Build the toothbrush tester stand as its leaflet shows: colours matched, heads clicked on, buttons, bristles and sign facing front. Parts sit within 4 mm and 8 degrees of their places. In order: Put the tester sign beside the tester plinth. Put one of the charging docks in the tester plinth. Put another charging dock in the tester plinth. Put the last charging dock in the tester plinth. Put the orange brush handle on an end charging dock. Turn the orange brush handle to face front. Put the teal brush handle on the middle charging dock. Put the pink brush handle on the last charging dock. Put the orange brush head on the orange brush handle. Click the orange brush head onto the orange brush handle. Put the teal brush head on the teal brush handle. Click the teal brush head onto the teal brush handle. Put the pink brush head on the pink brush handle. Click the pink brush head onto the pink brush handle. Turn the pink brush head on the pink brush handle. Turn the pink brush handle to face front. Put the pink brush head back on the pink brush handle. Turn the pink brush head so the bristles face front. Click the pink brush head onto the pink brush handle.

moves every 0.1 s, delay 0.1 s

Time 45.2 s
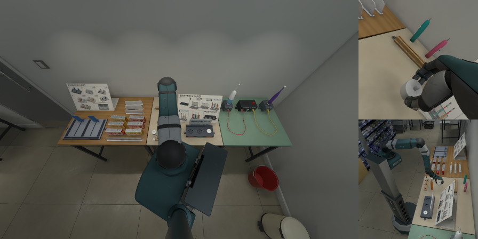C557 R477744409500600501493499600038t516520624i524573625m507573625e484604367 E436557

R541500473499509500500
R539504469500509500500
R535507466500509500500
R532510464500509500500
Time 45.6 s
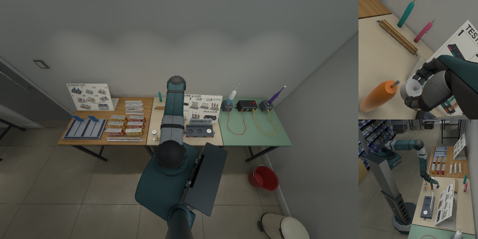C557 R495744397500600501508499600038t516520624i524573625m507573625e496603367 E436557

R532511464500509500500
R535510467499510500500t502513498i499493499
R540507476499512500500
R545504484500513500500
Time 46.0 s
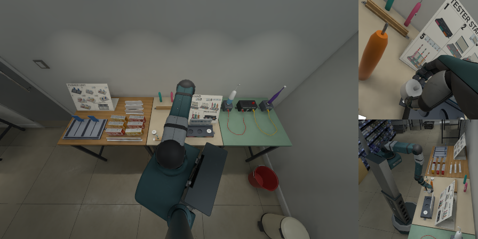C557 R508748382500600501522499597038t516520624i524573625m507573625e509608366 E436557

R548500494500513499500
R549497501500512499500
R549495506500511499500
R548497508500510500500
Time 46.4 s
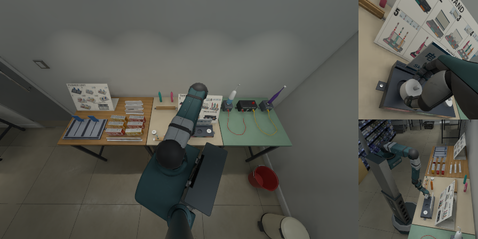C557 R528749379500600501541499591038t517520624i524573625m507573625e524609361 E436557

R543503508499508500500
R537509507500507500500
R523514503
R511516500500501499500
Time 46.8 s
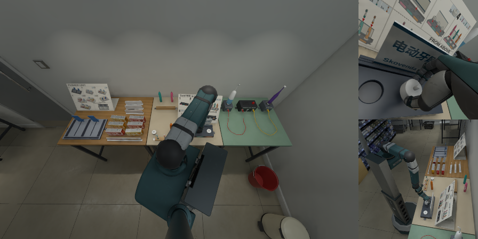C557 R546750382500600500553500585038t517520624i524573625m507573625e534609355 E436557

R503511500
R501503500
hold
hold
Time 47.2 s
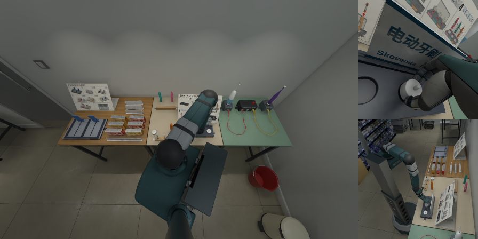C557 R549755383501600500553500585038t517520624i524573625m507573625e536614354 E436557

R500502500499501501500
R500504501
R501505501
R500506500
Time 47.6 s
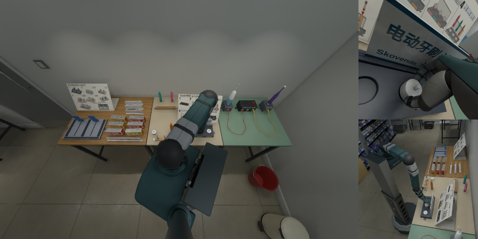C557 R549756383499600499554501584038t517520624i524573625m507573625e536615354 E436557

R500508500
R500509500
R500506500t499513498
hold
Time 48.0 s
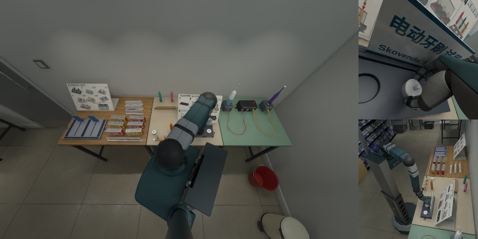C557 R549759383499600499554501584038t517520624i524573625m506572625e536618354 E436557

hold
R500501500499500500500t500507499i499497499m500497499
Rt501500500i500501500m500499500
Rt501498500i500502500m500502500
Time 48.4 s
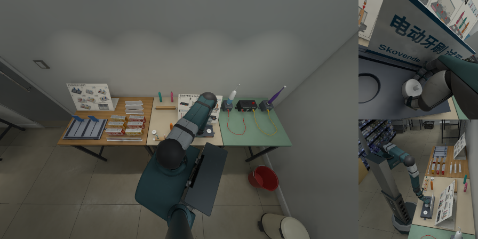C557 R549759383499600499554501584038t516519625i524573625m506572625e536618354 E436557

Rt500496500i500504500m500504500
Rt500493500i500508500m500508500
Rt499494500m500507500
Rt499497500i500504500
hold
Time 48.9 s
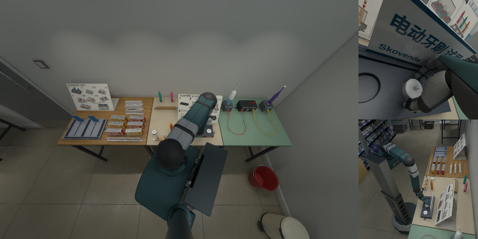C557 R549760383499600499554501584052t517513625i524580625m507579625e536618354 E436557

Rt499501500
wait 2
R500489500
R499477499500500500500
R494471496
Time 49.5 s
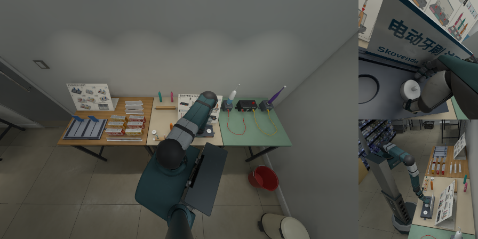C557 R549756383499600499554501584053t516513625i524581625m507581625e536617354 E436557

R487471493500498500500t500496500i500503500m500503500
R477475488500497500500
R468481483500495500500
R461485478500494500500
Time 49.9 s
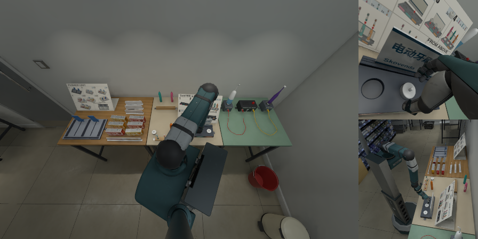C557 R542744379499600499551501586059t515510625i524584625m507584625e534604356 E436557

R457488476500493500500
R455490475500492500500
R453491475500490500500
R452491477499489500500
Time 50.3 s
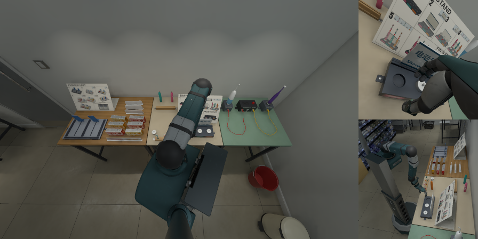C557 R524739368500600500541500591060t515509625i524584625m507584625e526601359 E436557

R451492480500488501500
R449492484500486501500
R448493488500483500500
R449493494500482500500
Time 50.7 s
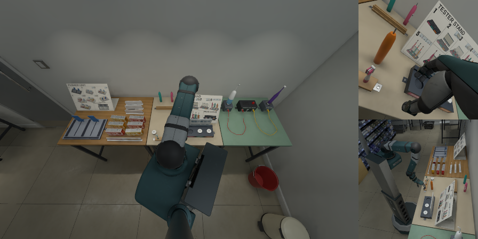C557 R503735360500600499521501598060t515509625i524584625m507584625e510601365 E436557

R449494499500482501500
R449495504500482501500
R449495509500482501500
R448495515500483501500
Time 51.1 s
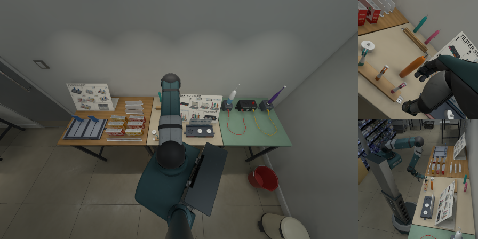C557 R481732360500600499494501600060t515509625i524584625m507584625e488599367 E436557

R449496519500484501500
R450498522500486500500
R452500524500488501500
R453504525500490501500
